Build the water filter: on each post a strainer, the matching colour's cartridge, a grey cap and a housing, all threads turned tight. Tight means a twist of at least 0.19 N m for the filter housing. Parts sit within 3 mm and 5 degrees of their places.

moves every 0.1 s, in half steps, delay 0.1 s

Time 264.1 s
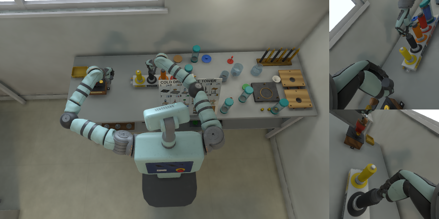C567 R470812456499600500426499567000t511541602i518537603m503539603e541770390 L407795430500600500470500405022t513478605i518444605m503443605e371757340

hold
R503512499
R502512501
hold
hold
R503494499t507527482 L530498517500504500500
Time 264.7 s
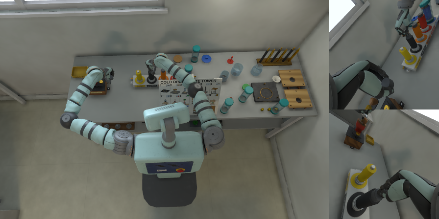C567 R470812456499600500426499567000t511541602i518536603m503539603e540770390 L407795430500600500470500405022t513478605i518444605m503443605e371758341

R508476498t505520489i498488493m501494497 L561498538500510500500
R528458497500504500500t503501498i500504500m500504500e532474509 L585500553500514500500
R555452493500510500500t502482502i501518502m500512501 L600502559500516500500
R587460488500514500500t502475502i500524502m499522502 L608508561502516501500
R612474485500514500500t501475503i501518501m499521502 L605516562502516501500
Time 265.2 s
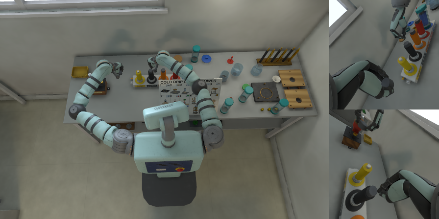C567 R475805457500600500428500569000t511538602i518543605m503544604e548765392 L424796441500600499461499408022t513478605i518444605m503443605e379763357

R614484486500514500500i499514500m501515501 L594528554503516499500
R602492490498514499500 L576538545503514499500
R578494491498510499500 L548544529502512501500
R556496491498508499500 L525542514501508498500
R530496494 L509526504
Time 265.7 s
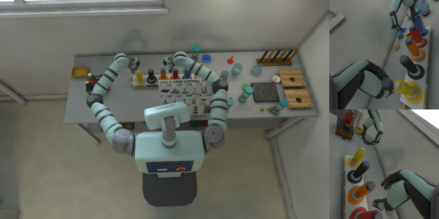C567 R503802454500600501437499578039t512514605i518565606m504566606e576764391 L447805455499600499448499414022t513478605i518444605m503443605e396771373

hold
L499498497502500501500
hold
R501498498
hold
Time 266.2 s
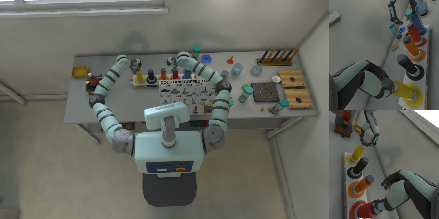C567 R506802454500600500439500579040t512513605i517566605m504566606e579764390 L448809456500600500447500415022t513478605i518444605m503443605e398774374

R499498497
R498498499
Lt500489497m501503500
hold
hold
L502500494
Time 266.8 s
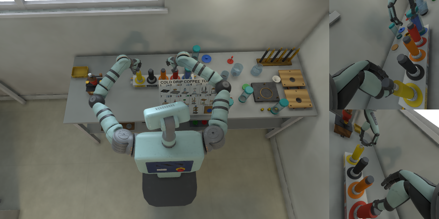C567 R506802454500600500439500579040t512513605i517566605m504566606e579764390 L448809456500600500447500415022t512478605i518444605m504443606e398774374

L503506492
L502508494
L502508497
L502506497
L502506497
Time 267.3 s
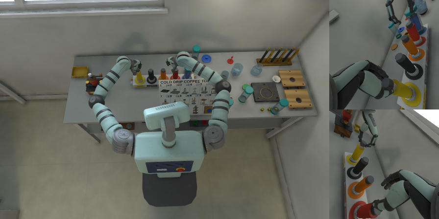C567 R506802454500600500439500579040t512513605i517566605m504566606e579764390 L448811455500600500447500415022t512478604i518444605m504443606e397775373

L501506498
L499506497
L499506497
L501508498t502489497
hold
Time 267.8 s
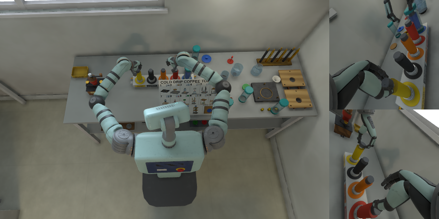C567 R506802454500600500439500579040t512513605i517566606m504566606e579764390 L448813455500600500447500415022t512478604i518444605m504443606e397776373

L501506498
hold
hold
L501500498t501492499i500505499m500503499
L501496498t500497500i500502500m500501500
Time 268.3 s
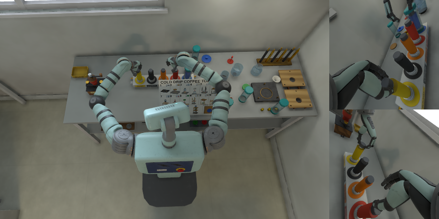C567 R506802454500600500439500579040t512513605i517566605m504566606e579764390 L448813455500600500447500415022t512478604i518444605m504443606e397776373

L501496498t500501500i500499500m500499500
Lm500498500
Lt500501500i500498500m500498500
L501494498t500502500i500497500m500497500
L501484498t500504500i500495500m500495500
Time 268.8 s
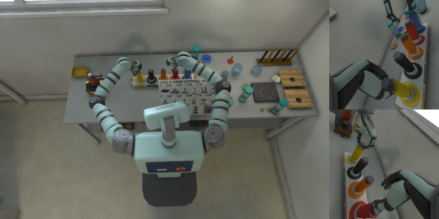C567 R506802454500600500439500579040t512513605i517566605m504566606e579764390 L448813455500600500447500415026t512480605i518442605m504441606e397776373

L500474500t500499500i500502501m499504500
L498476499t501499500
Lm500506499
L502494497i500507499m500507499
Li500507500m500506500
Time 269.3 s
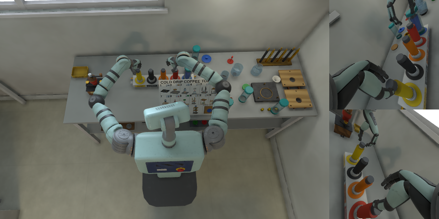C567 R506802454500600500439500579040t512513605i517566606m504566606e579764390 L448809455500600500447500415024t513481605i518444606m504444605e397774373

Li500506500m500505500
Li500505500m500505500
Li500507500m500506500
Li500506500m500505500
Li500507499m500506500
